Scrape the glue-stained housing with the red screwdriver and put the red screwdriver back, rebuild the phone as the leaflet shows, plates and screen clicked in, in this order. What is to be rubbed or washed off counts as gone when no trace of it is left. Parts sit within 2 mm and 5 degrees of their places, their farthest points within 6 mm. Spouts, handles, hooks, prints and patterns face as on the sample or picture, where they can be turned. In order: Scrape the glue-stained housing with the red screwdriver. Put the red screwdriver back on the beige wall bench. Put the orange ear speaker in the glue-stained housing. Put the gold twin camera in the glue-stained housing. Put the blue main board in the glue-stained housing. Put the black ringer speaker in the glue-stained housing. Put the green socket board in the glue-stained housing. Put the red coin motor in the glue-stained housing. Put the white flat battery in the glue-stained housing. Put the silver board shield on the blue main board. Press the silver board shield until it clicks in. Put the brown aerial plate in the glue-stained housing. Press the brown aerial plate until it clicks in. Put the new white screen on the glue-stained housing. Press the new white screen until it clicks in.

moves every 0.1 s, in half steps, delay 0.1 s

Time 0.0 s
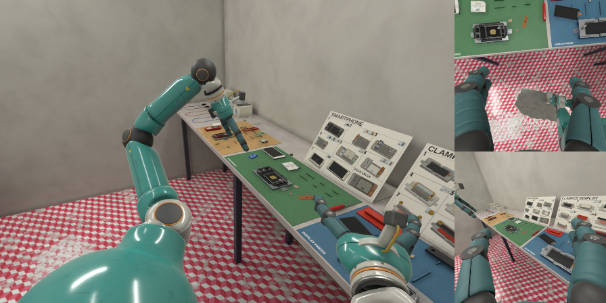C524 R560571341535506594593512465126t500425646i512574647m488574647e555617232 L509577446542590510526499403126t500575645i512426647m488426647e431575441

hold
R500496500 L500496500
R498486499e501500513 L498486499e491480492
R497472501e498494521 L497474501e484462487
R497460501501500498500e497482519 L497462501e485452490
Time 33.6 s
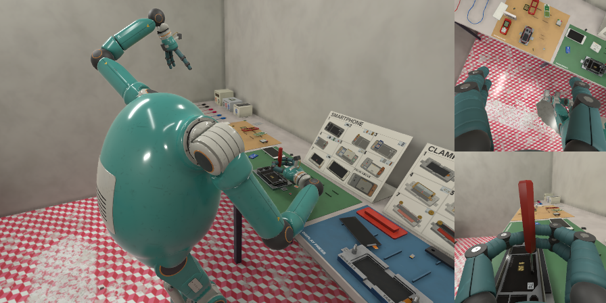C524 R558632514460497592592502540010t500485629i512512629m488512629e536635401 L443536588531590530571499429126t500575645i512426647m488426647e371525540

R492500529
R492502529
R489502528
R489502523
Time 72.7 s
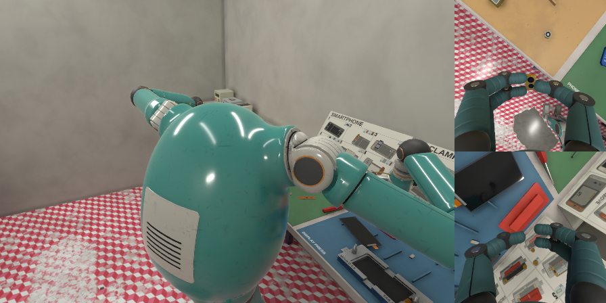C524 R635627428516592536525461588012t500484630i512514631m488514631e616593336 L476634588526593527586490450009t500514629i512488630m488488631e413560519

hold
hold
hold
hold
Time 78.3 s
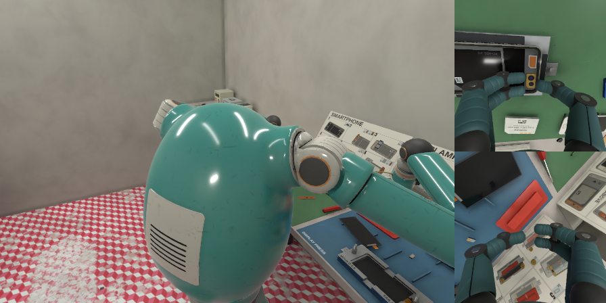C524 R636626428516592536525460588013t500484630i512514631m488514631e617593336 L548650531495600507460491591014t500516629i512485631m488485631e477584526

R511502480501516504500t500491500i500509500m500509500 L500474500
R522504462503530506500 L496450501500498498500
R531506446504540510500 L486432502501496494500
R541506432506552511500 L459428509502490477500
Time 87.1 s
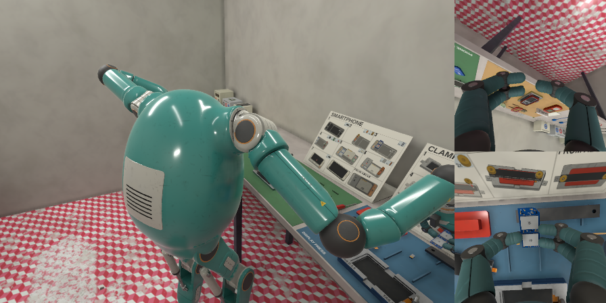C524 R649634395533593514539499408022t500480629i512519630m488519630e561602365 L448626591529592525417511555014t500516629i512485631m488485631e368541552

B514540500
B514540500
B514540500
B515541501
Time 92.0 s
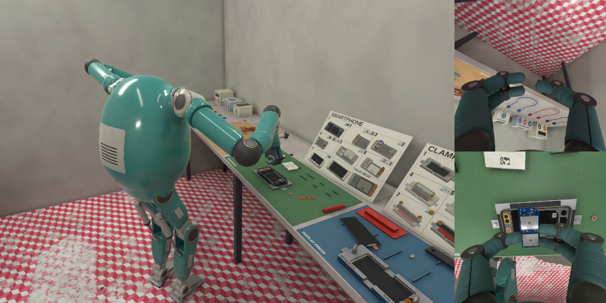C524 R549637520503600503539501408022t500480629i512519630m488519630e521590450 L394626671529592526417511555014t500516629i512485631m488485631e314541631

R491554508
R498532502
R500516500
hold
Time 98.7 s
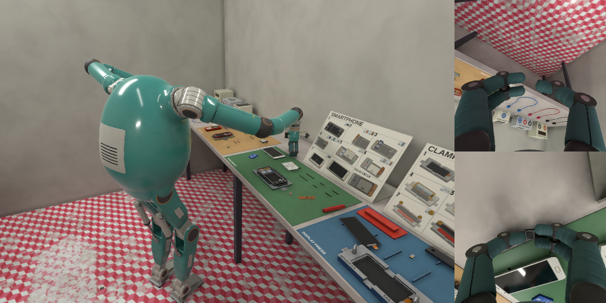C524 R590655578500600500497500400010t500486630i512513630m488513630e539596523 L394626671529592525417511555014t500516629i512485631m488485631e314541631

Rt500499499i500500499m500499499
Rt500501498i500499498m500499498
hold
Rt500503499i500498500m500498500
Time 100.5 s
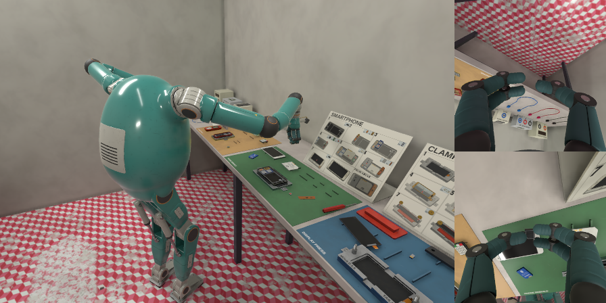C524 R587633570507599509528507404009t500486629i512512631m488512631e543591501 L394626671529592525417511555014t500516629i512485631m488485631e314541631

R477498449513438482500
R477500449511440480500
R477500449510440476500
R477502449508440474500
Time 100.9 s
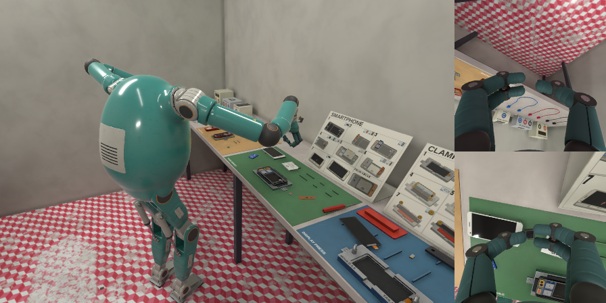C524 R582632560515596522568506427009t500486629i512512631m488512631e539590479 L394626671529592525417511555014t500516629i512485631m488485631e314541631

R477502447504440473500
R477500447500442474500
R479500449496442474500
R479502449492442475500
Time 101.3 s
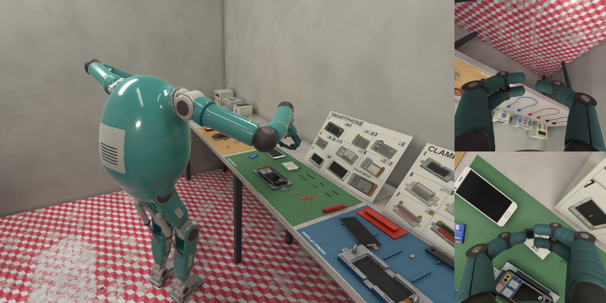C524 R576632548523592533594487469009t500486629i512512631m488512631e531585461 L394626671529592525417511555014t500516629i512485631m488485631e314541631

R477502449488442476500
R477500449484442476500
R477500449480442477500
R477500449478442477500
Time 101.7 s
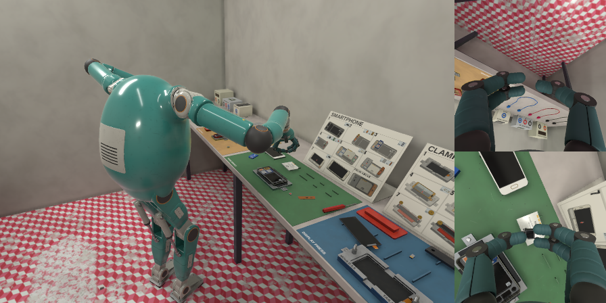C524 R572632539525591533595470508009t500486629i512512631m488512631e525580450 L394626671529592525417511555014t500516629i512485631m488485631e314541631

R477500449478442479500
R477500449479442481500
R478500451477442484500
R478498451474440488500
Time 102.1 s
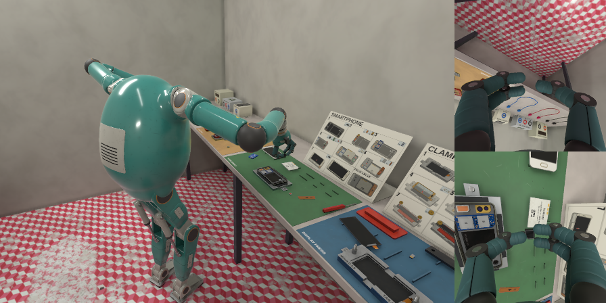C524 R567632528526592529577462552009t500486629i512512631m488512631e518575442 L394626671529592525417511555014t500516629i512485631m488485631e314541631

R478498451472440492500
R478500453475440496500
R480500453475438498500
R480500453474440500500
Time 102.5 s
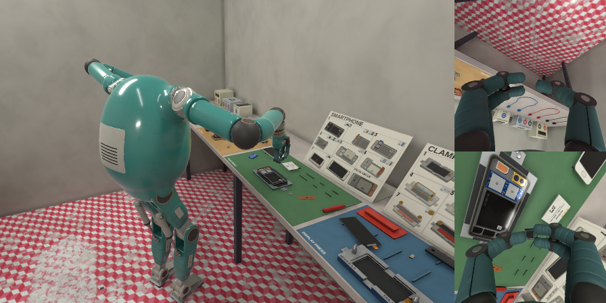C524 R562632517520595522543471586009t500486629i512512631m488512631e514570438 L394626671529592525417511555014t500516629i512485631m488485631e314541631

R480498453474440502500
R478498453477438506500
R478502453479438508500t500502499i500497498m500497498
R478512453481438509500
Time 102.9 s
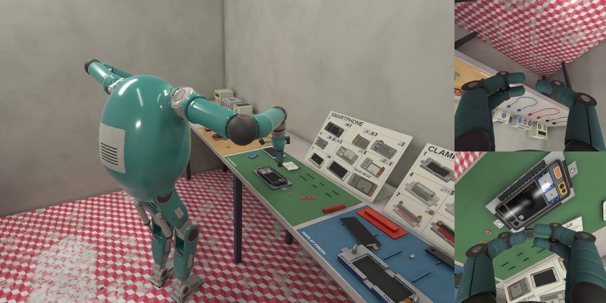C524 R557632507511599511500489599009t500486629i512512631m488512631e512566436 L394626671529592525417511555014t500516629i512485631m488485631e314541631

R480524455481440509500
R484546466487454508500
R491562479493470505500e507496505
R496554490496486503500
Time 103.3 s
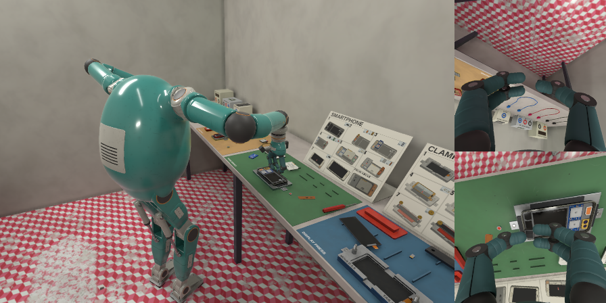C524 R553640498502600502463499593009t500485630i512512630m488512630e512565436 L394626671529592525417511555014t500516629i512485631m488485631e314541631

R499534496498496500500
R500516500
hold
hold
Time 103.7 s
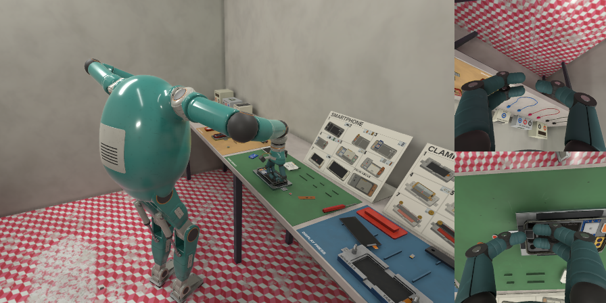C524 R553646497501600501459500591009t500485630i512512630m488512630e513565437 L394626671529592525417511555014t500516629i512485631m488485631e314541631

hold
R500500502498500498500
R499504504494500499500
R497510507491500497500
R497514507489500498500
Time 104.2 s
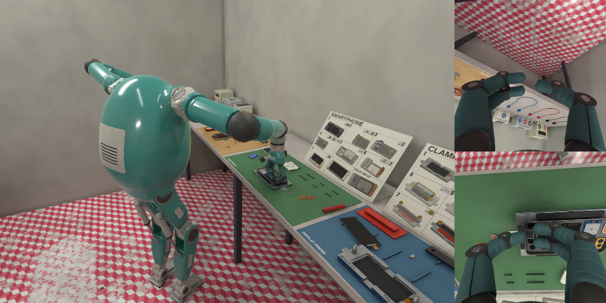C524 R553647498502600498459503591009t500485630i512512630m488512630e515564438 L394626671529592525417511555014t500516629i512485631m488485631e314541631

R499514504491500497500
R500512502
hold
hold
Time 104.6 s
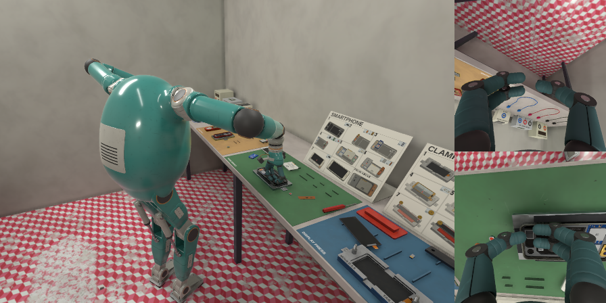C524 R553650498504600493460508591009t500485630i512512630m488512630e518563441 L394626671529592525417511555014t500516629i512485631m488485631e314541631

Ri500498500
hold
hold
R500500498500500502500
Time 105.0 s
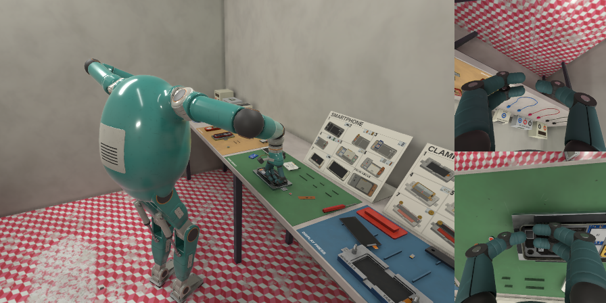C524 R553650498504600493460508591009t500486630i512512631m488512630e518563441 L394626671529592525417511555014t500516629i512485631m488485631e314541631

hold
hold
hold
Rt500501499i500499499m500499499
Rt500501500i500499500m500499500
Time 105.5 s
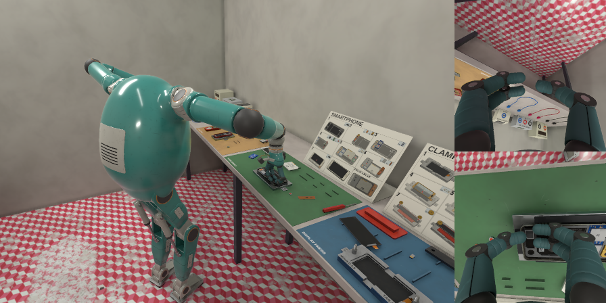C524 R553650498503600494459507591009t500485630i512512631m488512630e518563441 L394626671529592525417511555014t500516629i512485631m488485631e314541631

Rt500498500i500502500m500502500
Rt500497500i500503500m500503500
Ri500504500m500503500
Rt500499500
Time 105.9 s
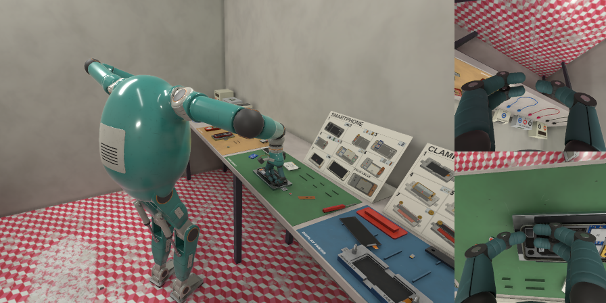C524 R553650498503600494459507591013t500483630i512514631m488514630e518563441 L394626671529592525417511555014t500516629i512485631m488485631e314541631

hold
hold
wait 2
R502492498
R504480497
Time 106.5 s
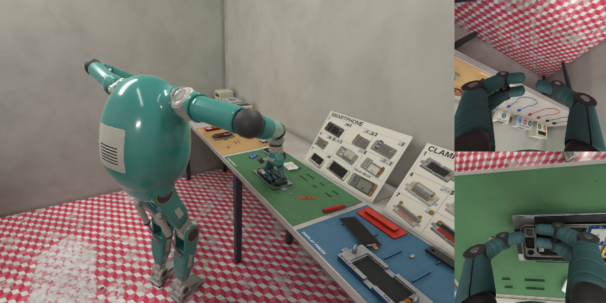C524 R553649498503600494460507591015t500483630i512516631m488515630e517563440 L394626671529592525417511555014t500516629i512485631m488485631e314541631

R514466498502500498500
R526454498505500495500m500501501
R538452496513498490500
R536458494519498483500m500501500
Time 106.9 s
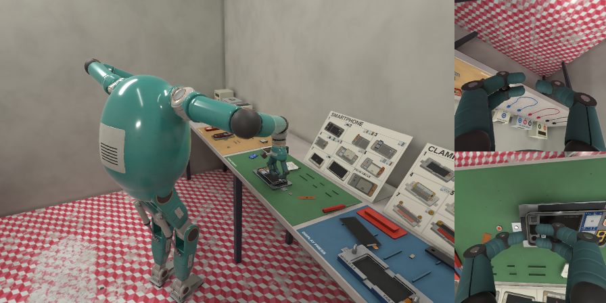C524 R559639497509600500459503591016t500483630i512516631m488515631e514563437 L394626671529592525417511555014t500516629i512485631m488485631e314541631

R499466496519500483500
R464474500514500486500e439530461
R458484505509500490500e453534475
R472490505505500495500e469528485
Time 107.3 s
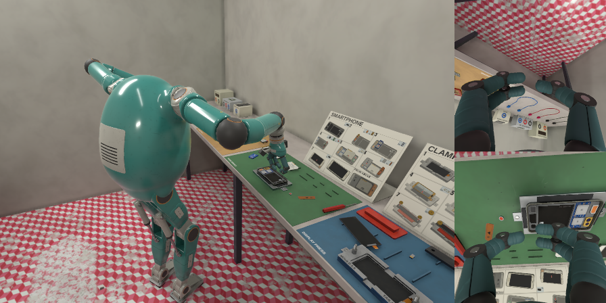C524 R554634497518598509459499591016t500483630i512516631m488516630e502570430 L394626671529592526417511555014t500516629i512485631m488485631e314541631

R488496502e487516496
hold
hold
hold
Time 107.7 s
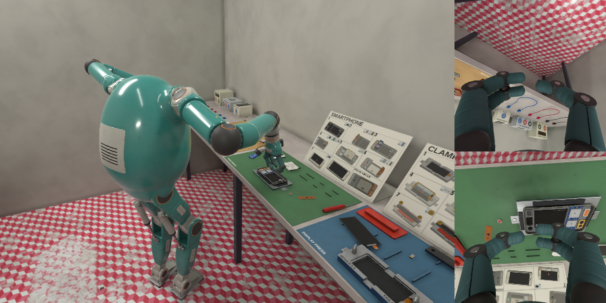C524 R553634498518598510459498591016t500483630i512516631m488516630e500572429 L394626671529592525417511555014t500516629i512485631m488485631e314541631

hold
B505502505
B514506515
B525512526
B535517535
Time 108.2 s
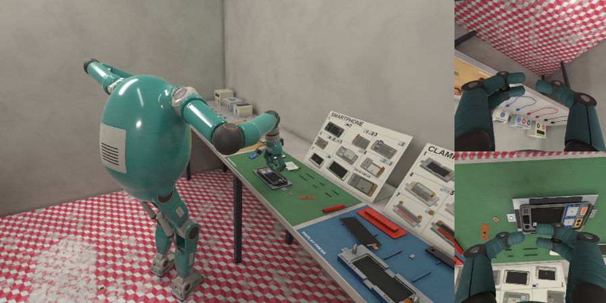C524 R555634505518598511456497590016t500483630i512516631m488516630e506572439 L391626673529592527416511552014t500516629i512485631m488485631e311541633

B543521544
B549525552
B554527557
B557529559
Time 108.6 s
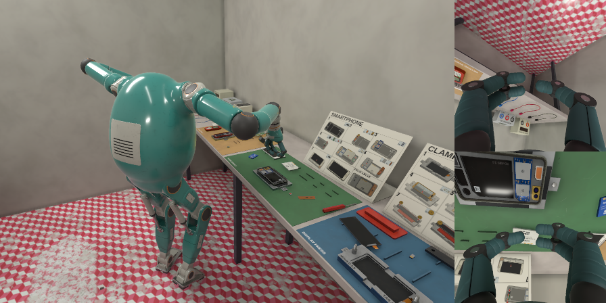C524 R561634547516598513444498583016t500483630i512516631m488516630e523572476 L375626690525592530409511540014t500516629i512485631m488485631e301541639

B559530561
B558530562
B556529559
B553527555
